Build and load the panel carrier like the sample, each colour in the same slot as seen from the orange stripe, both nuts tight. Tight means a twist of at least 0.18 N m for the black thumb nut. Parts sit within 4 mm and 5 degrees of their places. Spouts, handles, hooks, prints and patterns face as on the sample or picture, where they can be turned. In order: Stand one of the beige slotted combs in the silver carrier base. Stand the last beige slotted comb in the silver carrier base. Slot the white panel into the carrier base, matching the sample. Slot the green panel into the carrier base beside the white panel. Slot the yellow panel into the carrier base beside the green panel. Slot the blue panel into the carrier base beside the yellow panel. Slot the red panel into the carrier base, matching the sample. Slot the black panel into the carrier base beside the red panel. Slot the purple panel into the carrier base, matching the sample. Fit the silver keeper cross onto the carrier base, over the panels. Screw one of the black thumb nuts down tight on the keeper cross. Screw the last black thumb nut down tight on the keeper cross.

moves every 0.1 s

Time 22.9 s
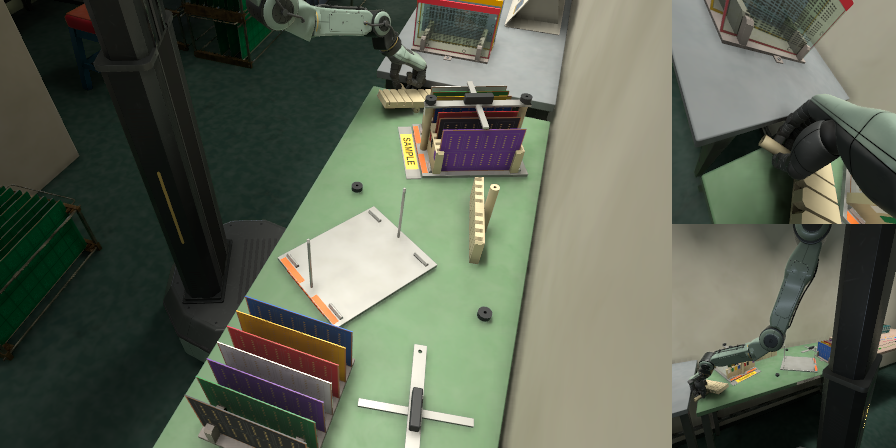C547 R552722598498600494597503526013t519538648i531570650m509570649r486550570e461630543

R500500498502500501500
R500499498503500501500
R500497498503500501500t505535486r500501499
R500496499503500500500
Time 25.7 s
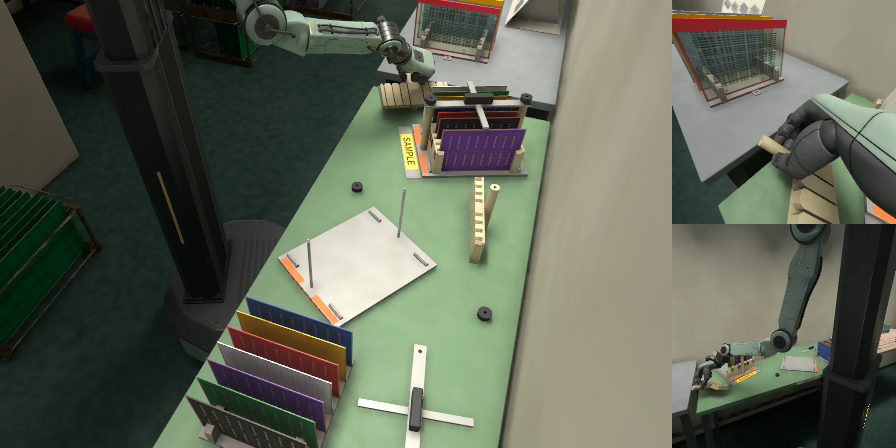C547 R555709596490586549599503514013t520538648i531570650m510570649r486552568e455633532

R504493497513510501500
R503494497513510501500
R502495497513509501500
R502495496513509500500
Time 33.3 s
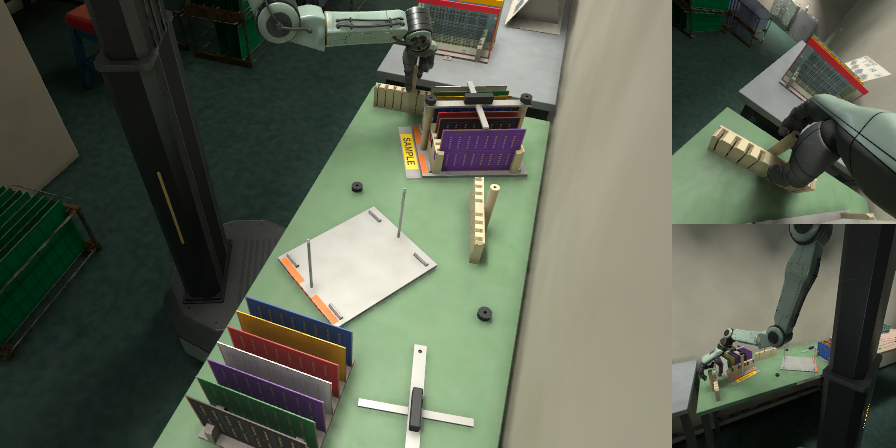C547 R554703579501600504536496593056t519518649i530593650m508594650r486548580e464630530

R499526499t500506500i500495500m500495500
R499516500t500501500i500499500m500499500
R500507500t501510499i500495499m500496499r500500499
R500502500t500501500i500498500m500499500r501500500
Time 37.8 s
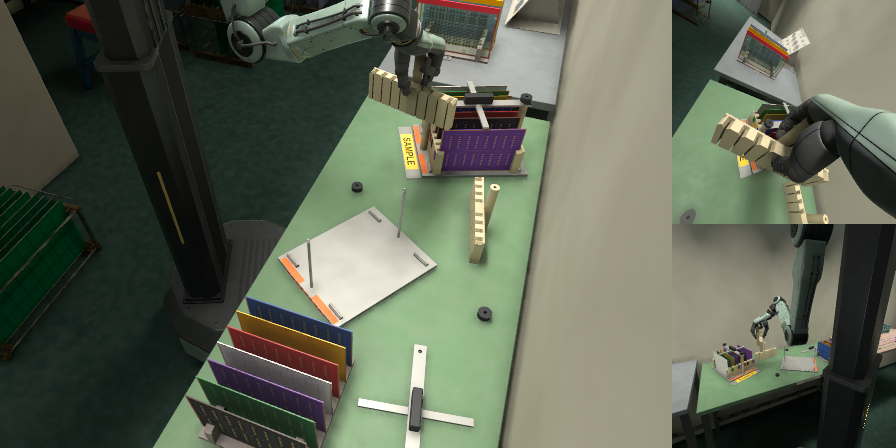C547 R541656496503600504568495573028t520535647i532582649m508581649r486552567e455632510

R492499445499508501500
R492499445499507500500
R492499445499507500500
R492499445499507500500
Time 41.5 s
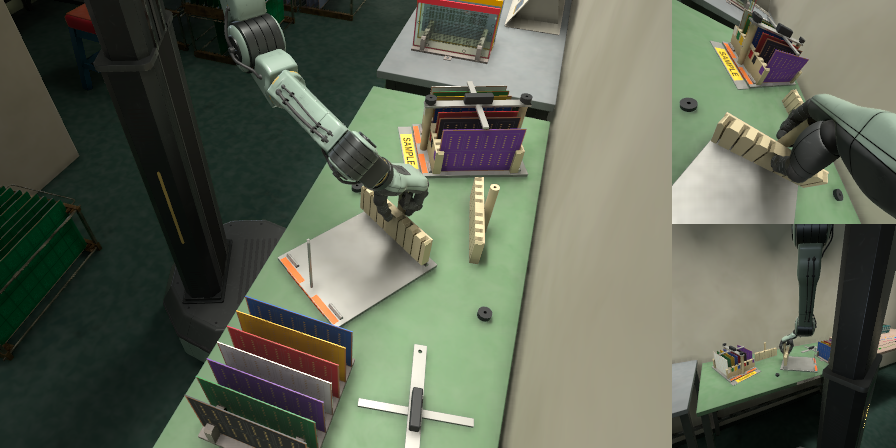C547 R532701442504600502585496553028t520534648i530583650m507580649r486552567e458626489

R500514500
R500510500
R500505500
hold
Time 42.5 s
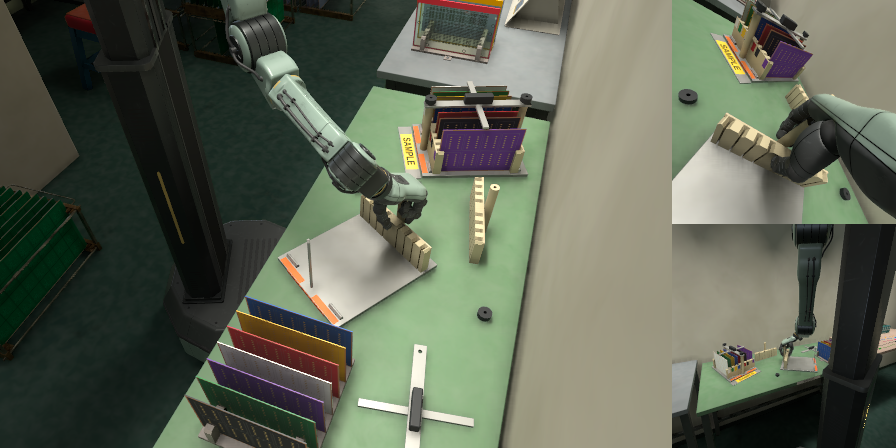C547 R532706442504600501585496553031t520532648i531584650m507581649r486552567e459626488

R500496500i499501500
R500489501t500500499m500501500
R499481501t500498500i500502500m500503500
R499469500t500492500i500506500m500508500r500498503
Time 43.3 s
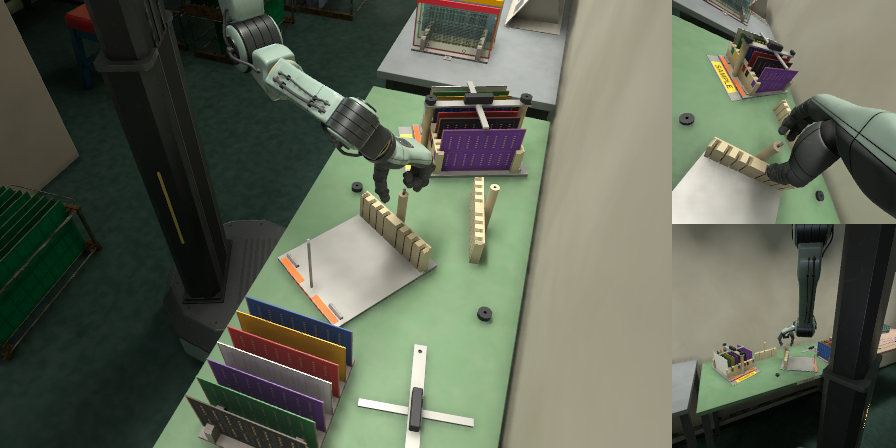C547 R532680442504600500585496553056t520519649i530595650m508594650r487548576e457627491

R519464504501505501500
R526481506501510500500r500500502
R531497506501516500500t499500500
R537507508501518500500
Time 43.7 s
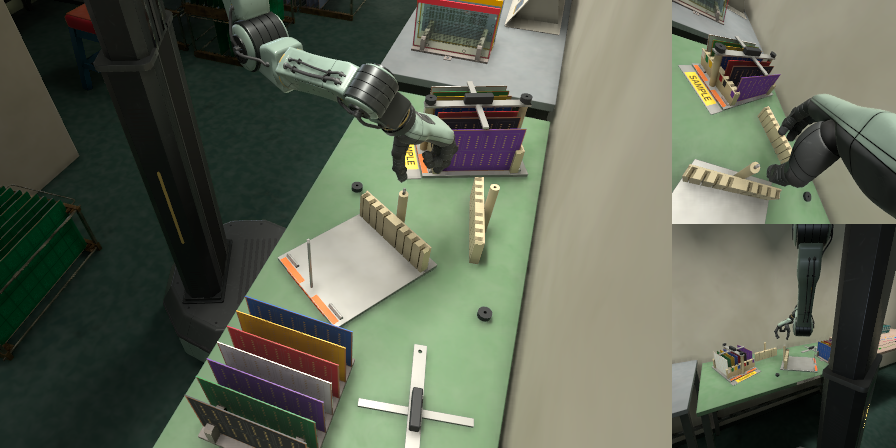C547 R543671444503600501592496539056t520518649i530594650m508594650r486549579e460627492

R541512509500519499500
R542514510500519499500
R542514510500518499500
R543514509499519499500
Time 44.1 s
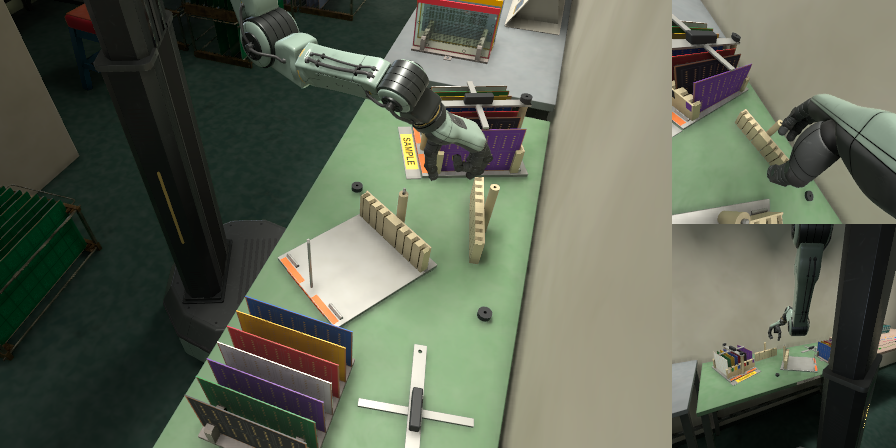C547 R561676449503600501599497512056t519518649i530594650m508594650r486549580e465626496

R542514509499519499500
R540513509499518499500
R537512508499516499500
R528509506499512499500
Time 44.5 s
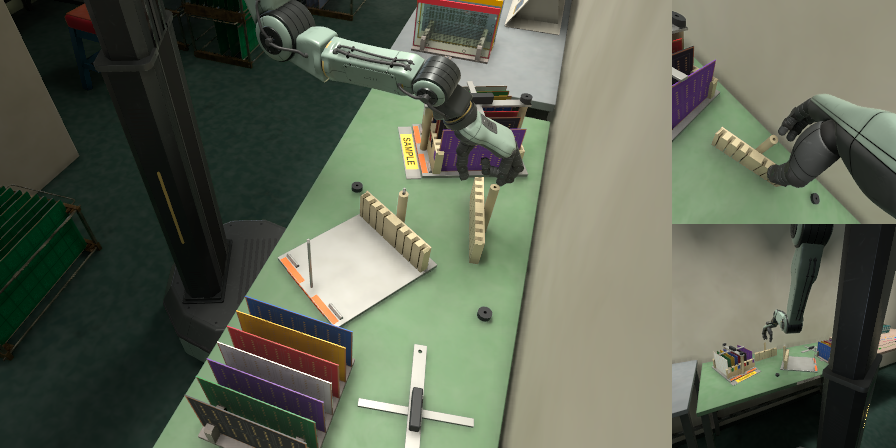C547 R579682452503600500599497485056t519518649i530594650m508594650r486549580e474624498

R518506504500508499500
R509503502500504499500
hold
hold
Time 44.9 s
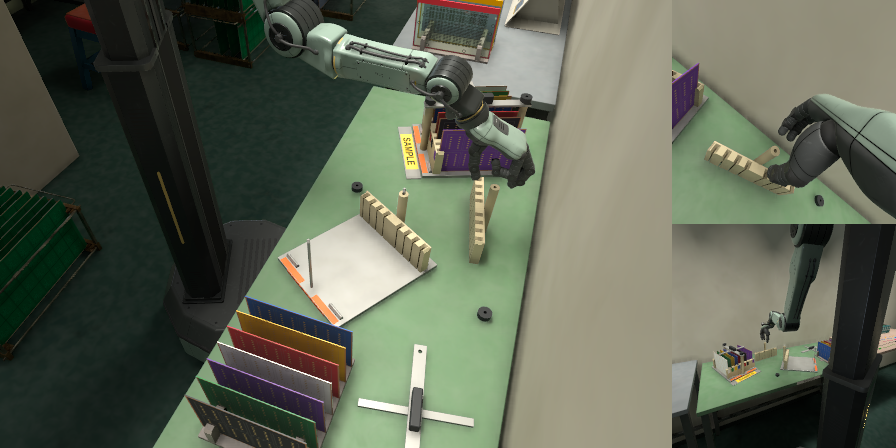C547 R584684453504600500597496477056t519519649i530594650m508594650r486549580e477622499

hold
R500509500
R500519500
R500531500
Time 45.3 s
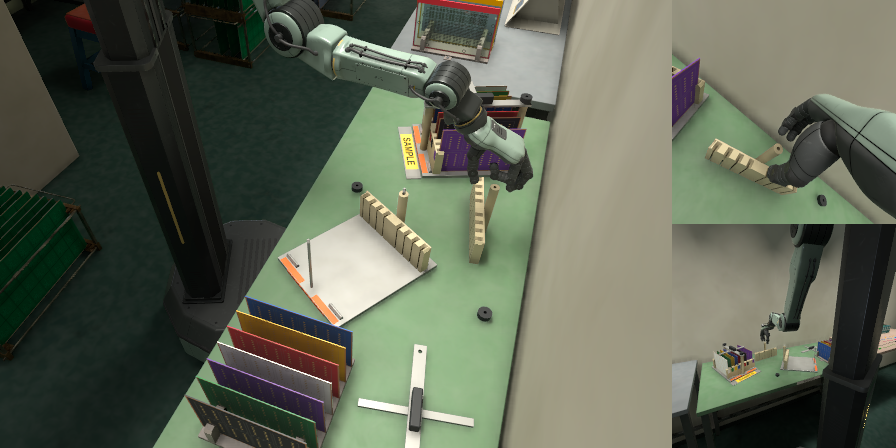C547 R584688454504600500597496477056t519519649i530594650m508594650r486549580e477622499

R500540500
R499540500
R499535500t500502500i500498500m500497500
R500525500t500505500i500495500m500494500
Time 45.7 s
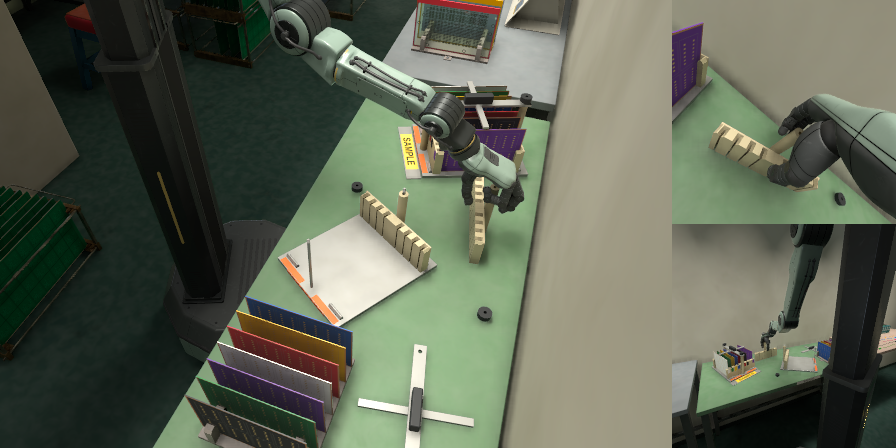C547 R584705453504600500597496477055t519519649i530593650m508593650r486549580e481619496

R500516500t501510499m500495499r500500499
R500507500t500501500i500499500m500499500r500499500
Rt500500499i500499500m500499500
Rt500499500r500500501
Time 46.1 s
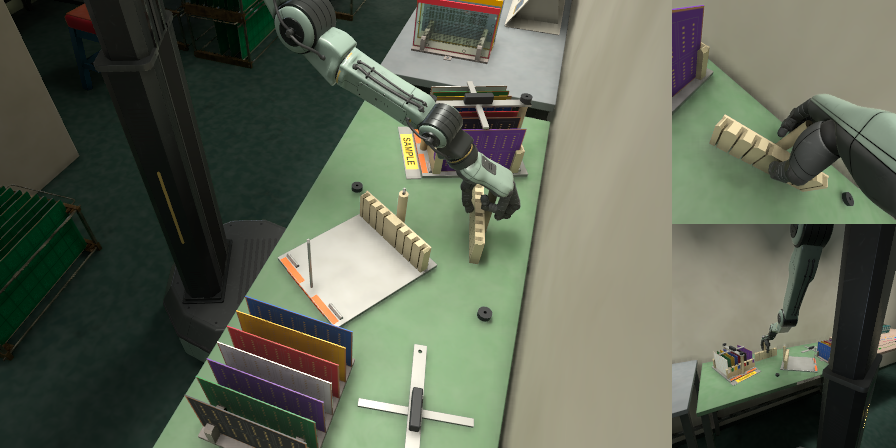C547 R584709453504600499597496477046t520524648i530589650m508589650r486548580e483618495

Ri500498500m500498500
Rt500504501i500495500m500495500
Ri500494500m500495500
Rt500504500i500494500m500495500
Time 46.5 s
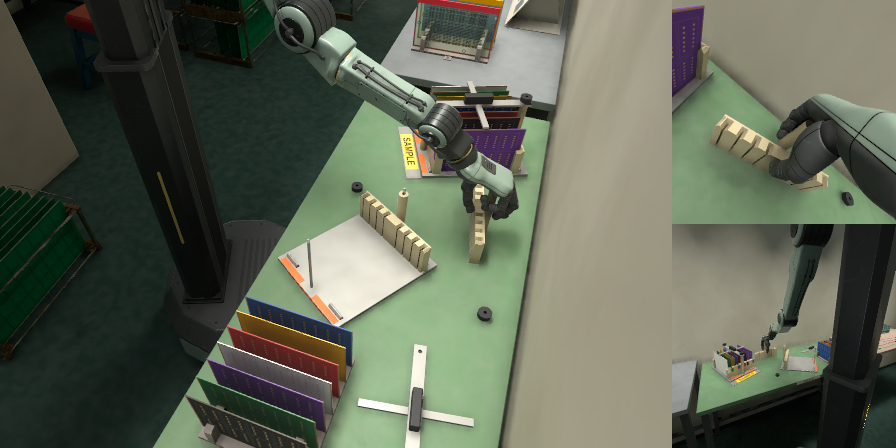C547 R584709453504600499597496477038t520527649i530584650m508583650r486548580e483618495

Rt500500499i500494500m500495500
Rt500499500i500494500m500495500
Ri500499500m500494500
Rm500494500
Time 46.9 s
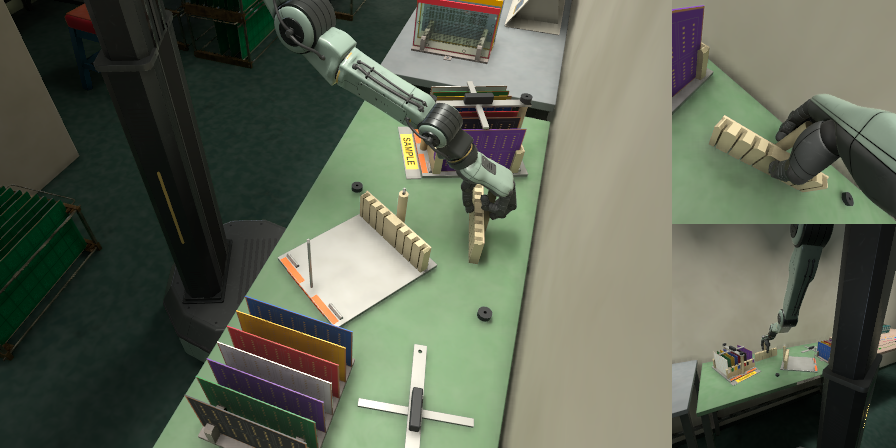C547 R584709453504600499597496477035t520525649i530579650m508578650r486548580e483618495

Rt500510499i500495499m500497499r500500499
Rt502525494i499487497m499492496r500500497
Rt502528493i499487496m499490495r500500496
Rt502528492i498486496m499489495r500500496
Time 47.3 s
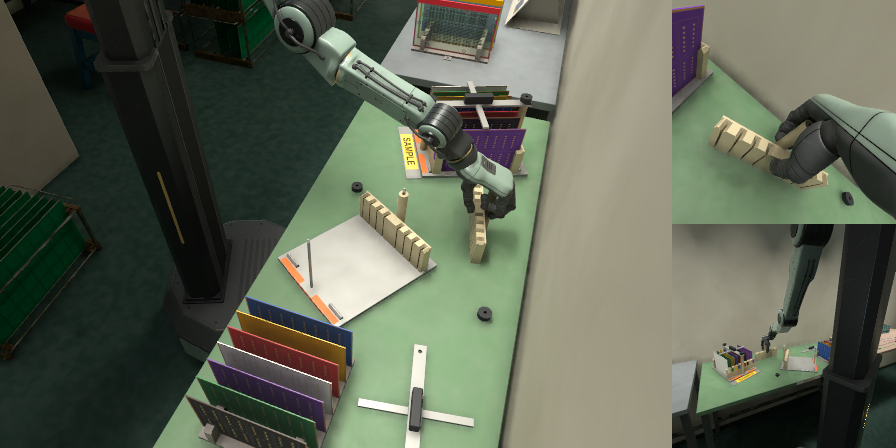C547 R584709453504600499597496477029t519529649i531578650m508575649r486548577e483618495

Rt503529491i497484494m500489495r500500496
Ri497483494r500500497
Rt504529491r500501497
Rt504530490i497482494r500501497
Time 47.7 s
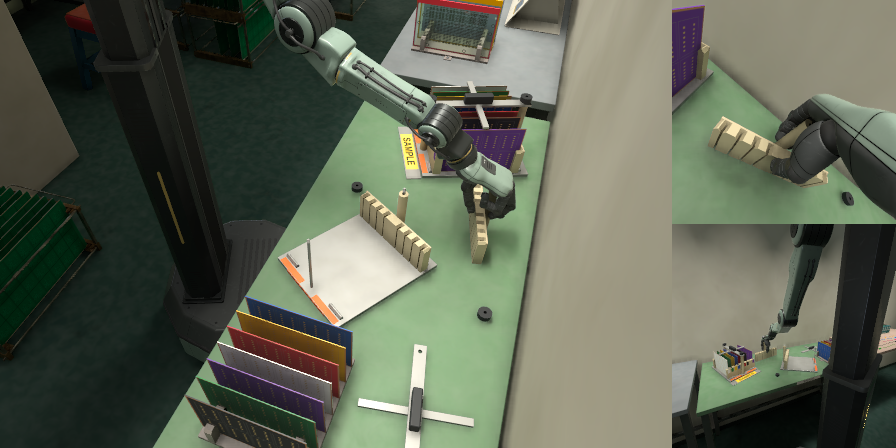C547 R584709453504600499597496477028t519530648i531578650m508575649r486549572e483618495

R500497500t504531490i497481494m500489495r500501497
R500495500t504532490m500488495r500501497
R500493500t504533489i497480494r500501497
R501493500t505535488i496479493m499487494r500501498
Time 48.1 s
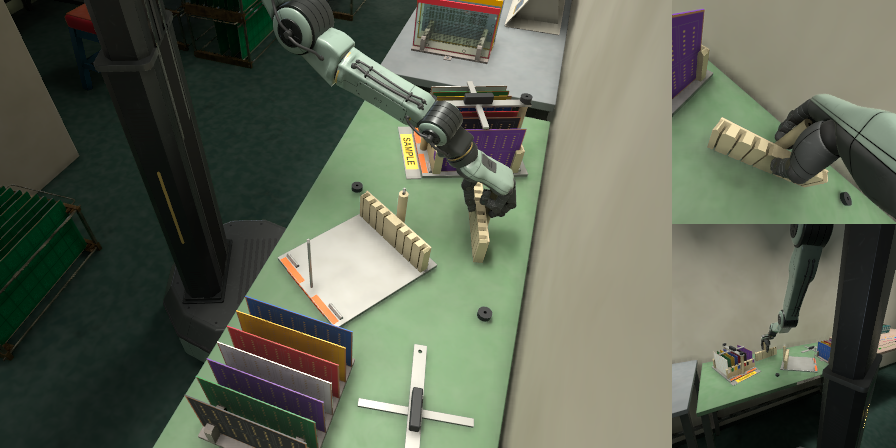C547 R584707453504600499597496477028t519530648i532578650m508575649r486550568e482619496

R500495500500501500500t506538486i496477492m499485494r500501499
R500496500r500501499
Rm500487494
Ri495476491
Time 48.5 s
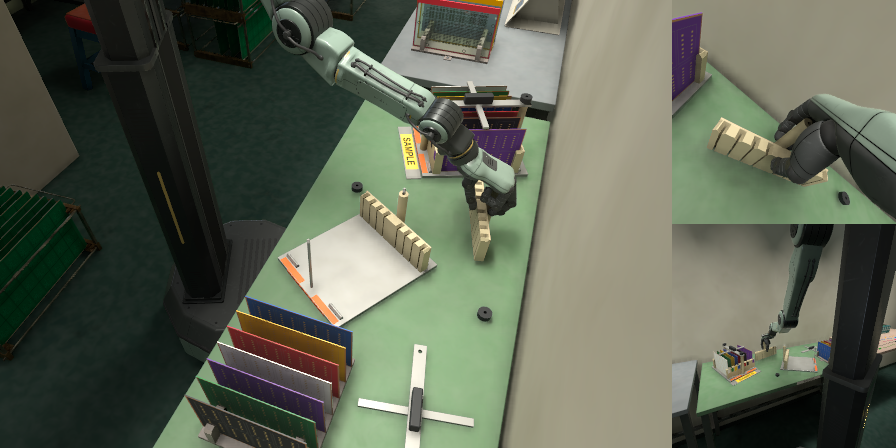C547 R584706453504600499597496477026t519531648i533579650m507573648r486552567e481619496

R500498500
R500491500
R499481500
R495470499
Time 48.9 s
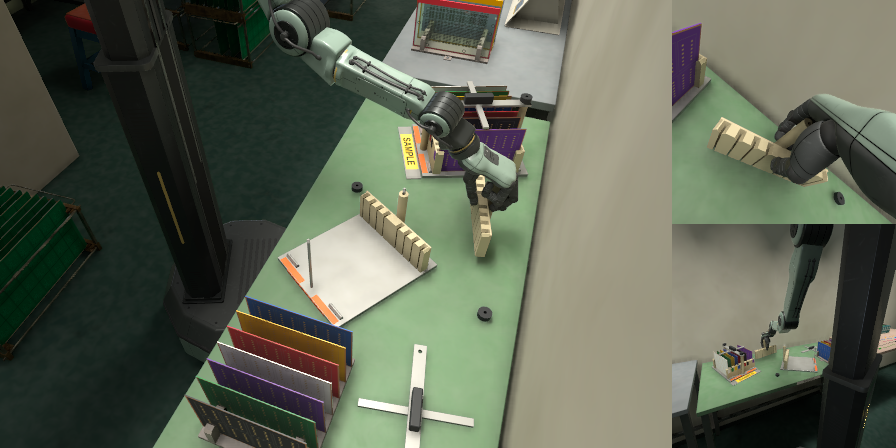C547 R583701453504600499597496477026t519530648i533579650m507573648r486552567e480620497

R491461496
R484461493500502501500
R479466491500505501500
R480477491500510500500
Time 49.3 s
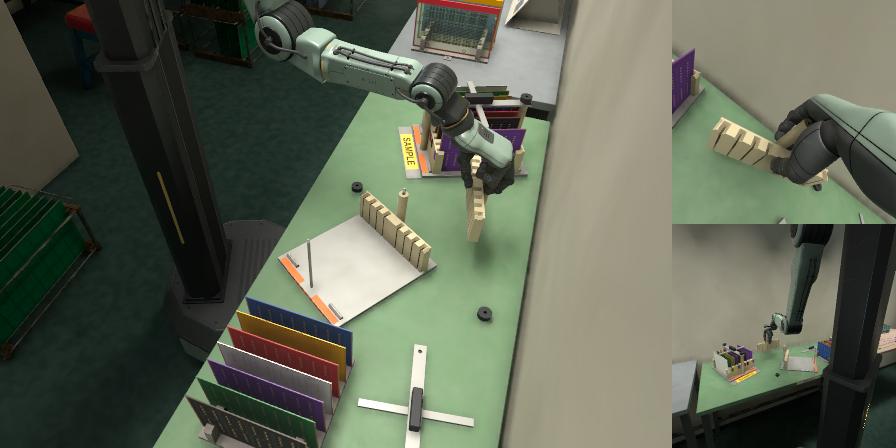C547 R576685450504600499596496471026t519530648i533579650m507573648r486552567e472625500

R486487493500515500500
R488492495500518500500
R487492495500519500500i495475490m500489495
R482493493500518501500
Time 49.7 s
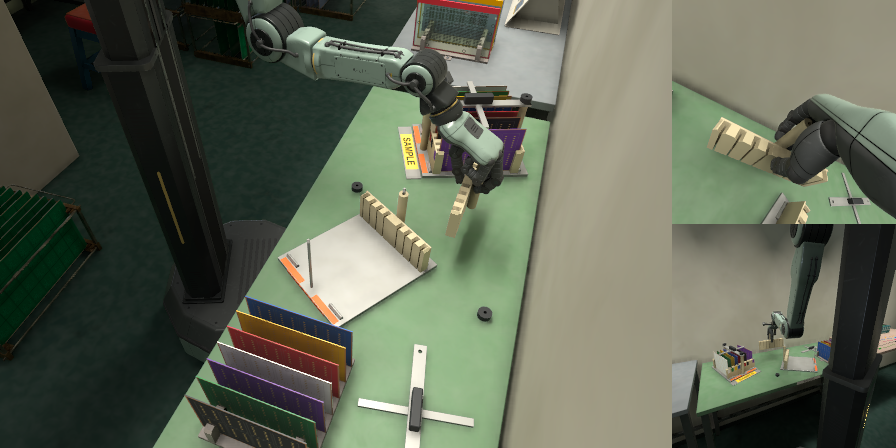C547 R570682447504600498584495446026t519530648i533579650m507573648r486552567e466628504

R478491490500518501500t507538485
R474491489500519500500
R474491489499519500500
R474491489499518501500
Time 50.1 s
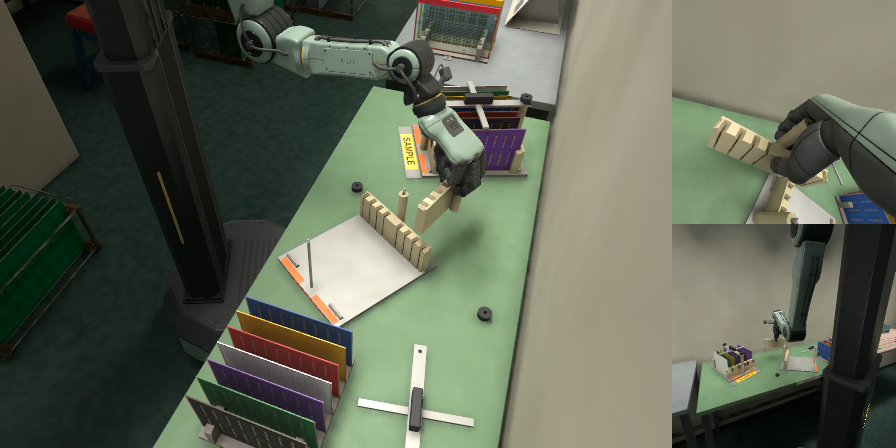C547 R559678442503600496565495424026t520531648i533579650m507573648r486552567e460630508

R475491489500518501500
R475491489500518500500t506537486i494473490
R475491489500518500500
R474491488500519501500
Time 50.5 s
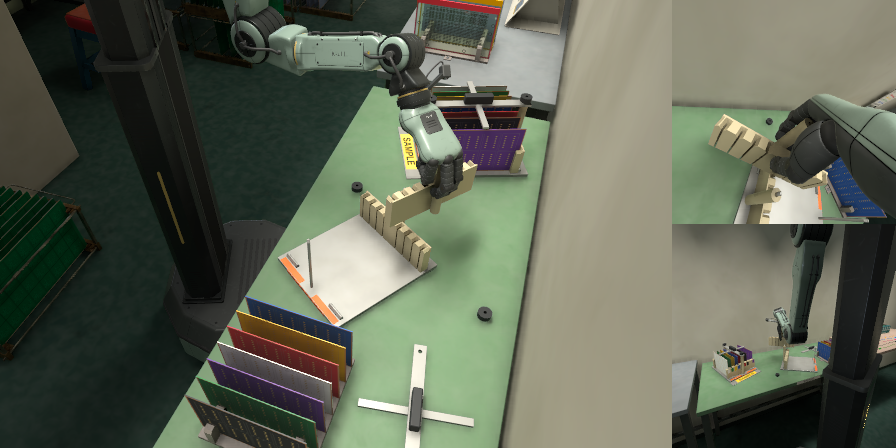C547 R547674437503600496542495409026t521531648i531580650m507573648r486552567e457632510

R474491488499519501500
R474491489499518501500
R475491489500518501500
R475491488500518501500t504537486m501490496
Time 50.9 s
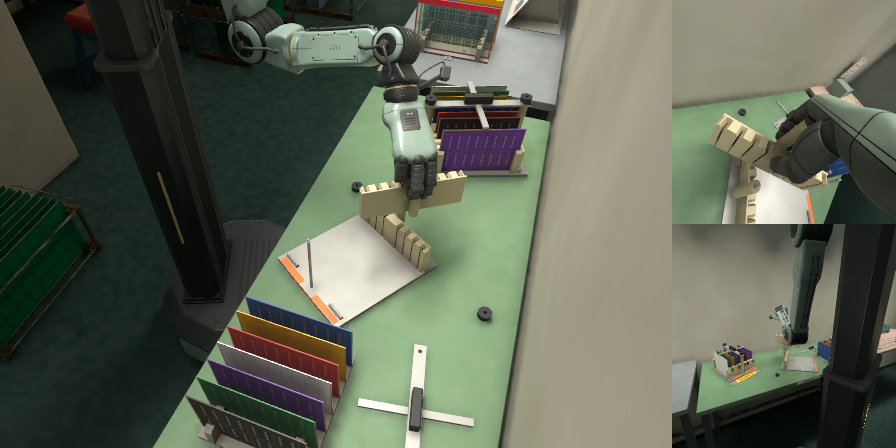C547 R536671432501600495514494401026t521531648i531580650m507573648r486552567e455632510

R474491489500518501500
R474491489500519500500
R474491488500519500500
R475491488500518501500
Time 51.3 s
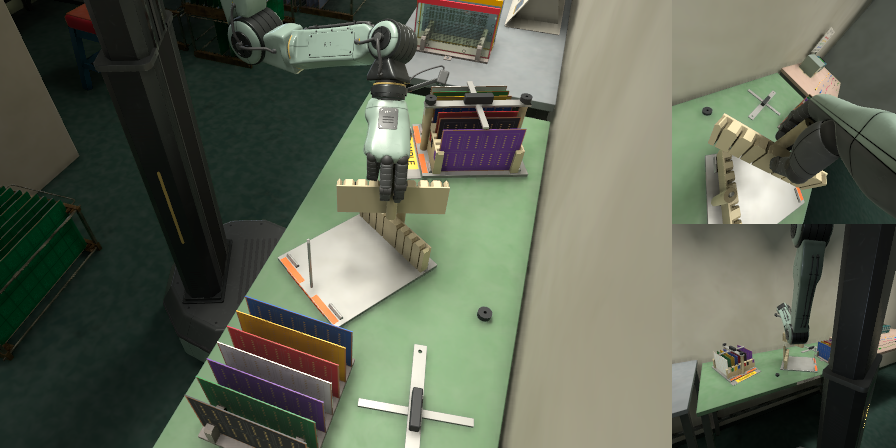C547 R524667427500600494485494401026t521531648i531580650m507573649r486552567e455632509

R475491489500518501500
R475491488500518501500
R475491488500518501500
R474491489500518500500
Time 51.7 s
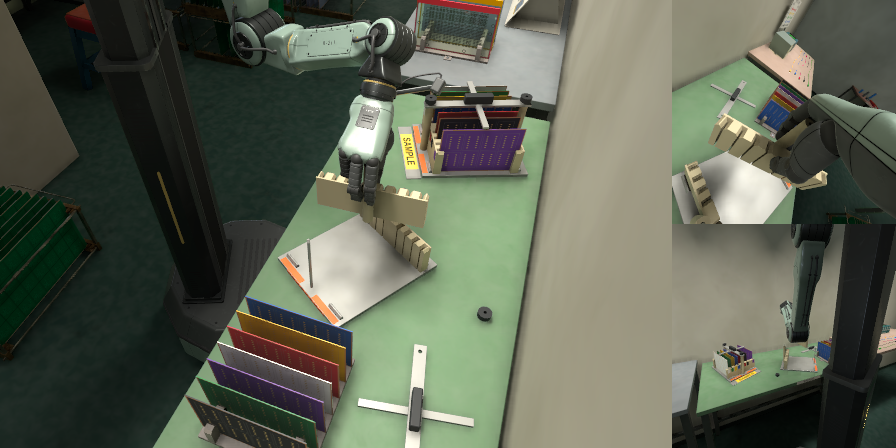C547 R513663421498600494458494409026t521531648i531580650m507573649r486552567e457631506

R474491489500519500500
R475490489500519501500
R475490488500518501500
R475491488500518500500t503537486i496472489m501491496
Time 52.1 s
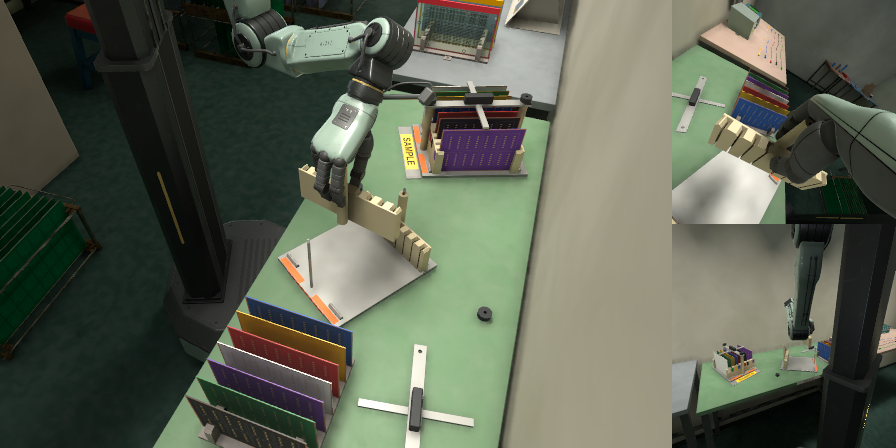C547 R501660416497600495434494425026t521531648i531580650m507573649r486552567e459630501

R475491489500518500500
R478493491500518501500
R484495493500518501500
R484500493500515500500
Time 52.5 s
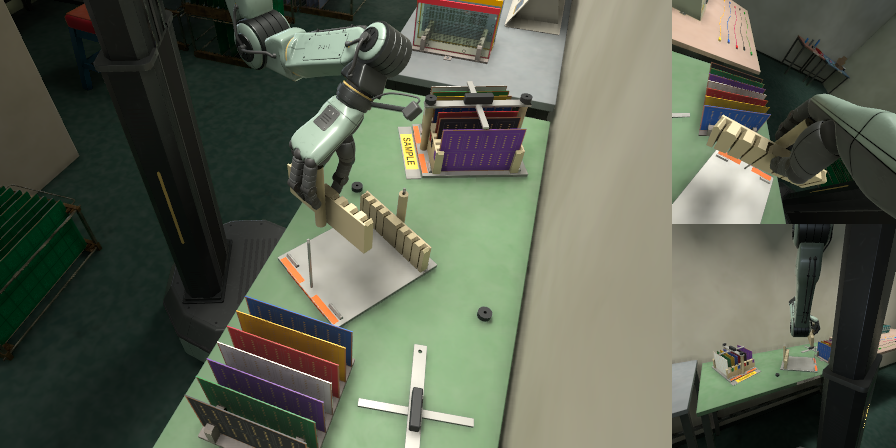C547 R492657412496600496416494446026t520531648i532580650m508573649r486552567e461627495

R482507492500510500500
R486513494501505500500
R492515497
R497511500
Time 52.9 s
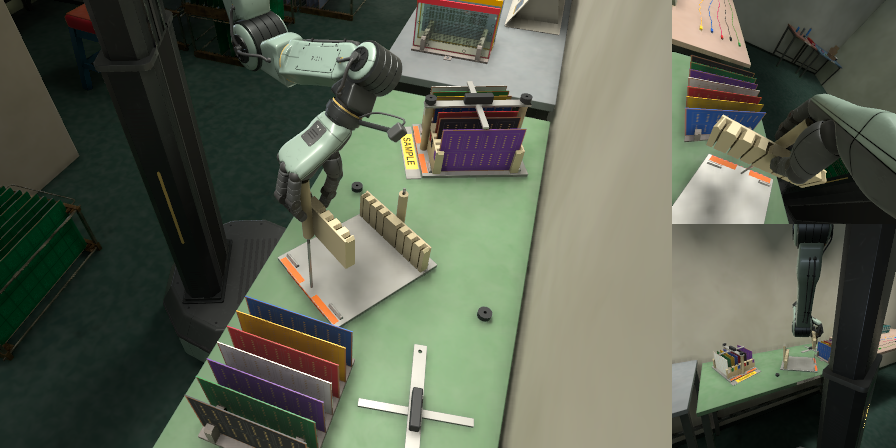C547 R487663410496600497413495452026t520531648i532580650m508573649r486552567e460627494

R500504501
R501499500499500500500
hold
hold
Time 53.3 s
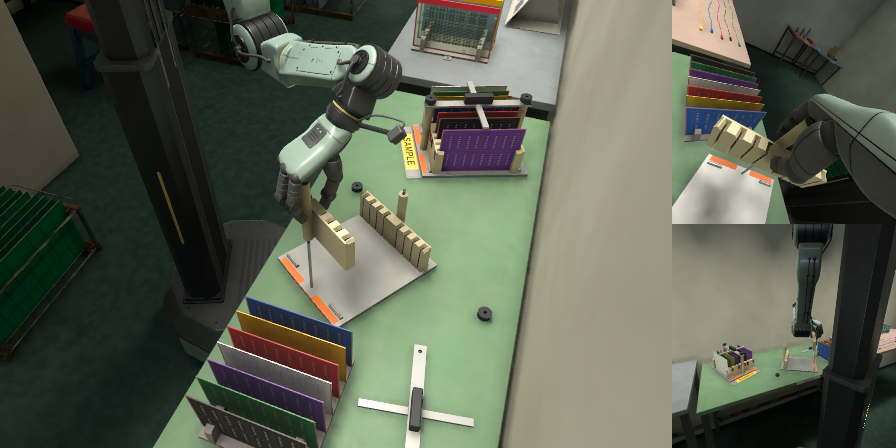C547 R487664410496600496412494452026t520531648i532580650m508573649r486552567e459627494

R500500501
R500503501
R500504501i495471489m500491497
R500504501
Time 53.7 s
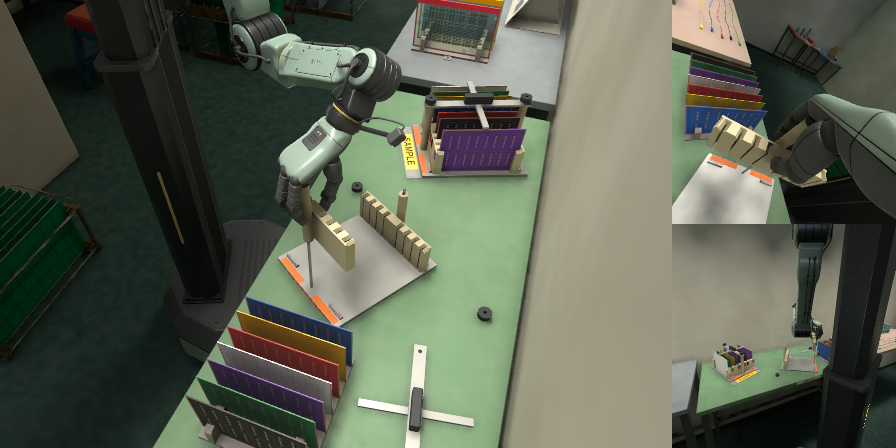C547 R487666410496600496413494452026t519531648i533579650m508574649r486552567e459628494

R500504501
R499505501
R499505501
R499505501
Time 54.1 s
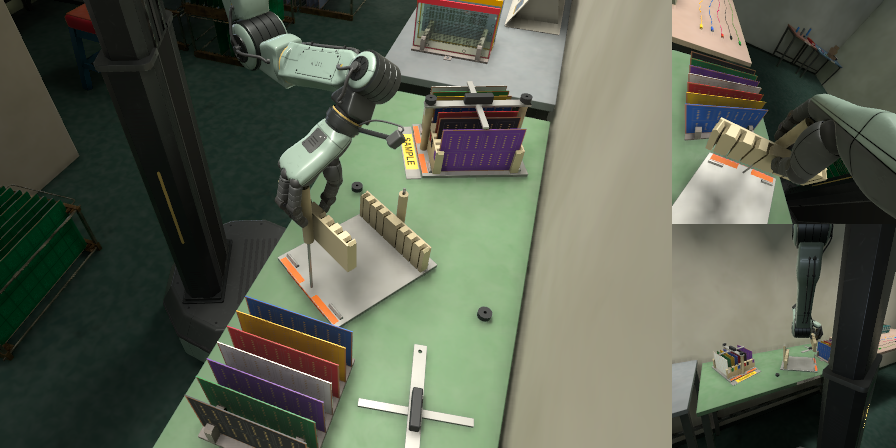C547 R487667410496600496412494452026t519531648i533579650m508574649r486552567e459628495

R500499500
Rt506537486i494471488m500490496
hold
hold
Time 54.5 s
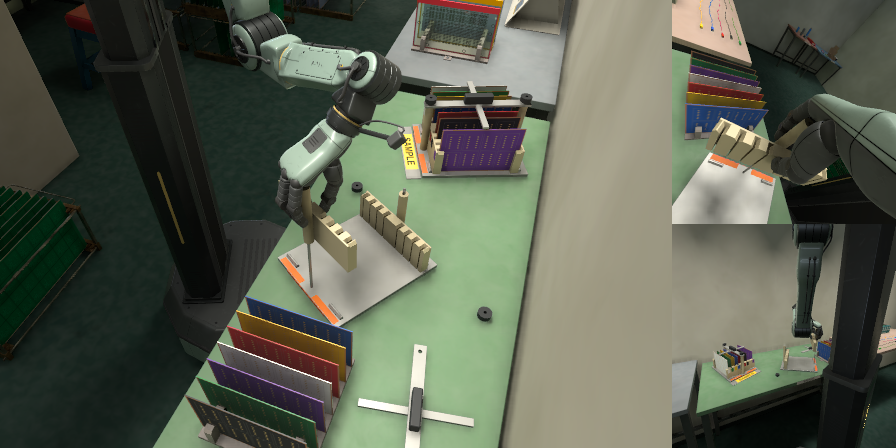C547 R487667410496600496413494452026t519531648i533579650m508574649r486552567e459628495

hold
hold
R499499501
R499500501
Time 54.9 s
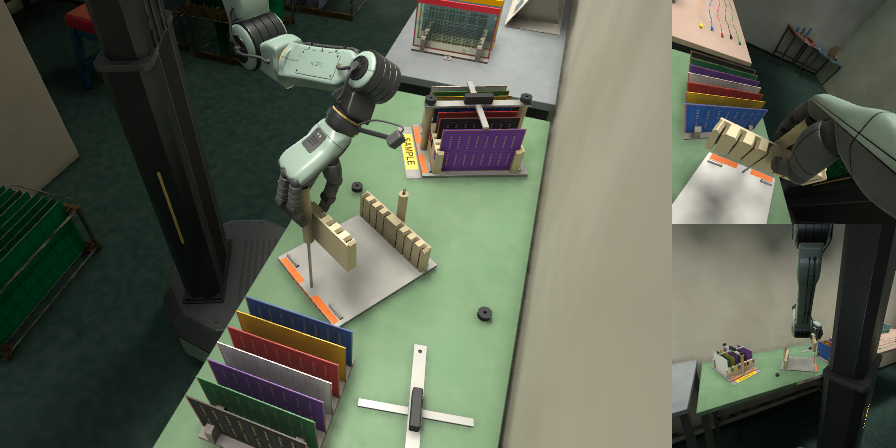C547 R487667411496600496413494452026t519531648i533579650m508574649r486552567e459628495

R499501501
R499502502
R499504501t507537486
R500503500
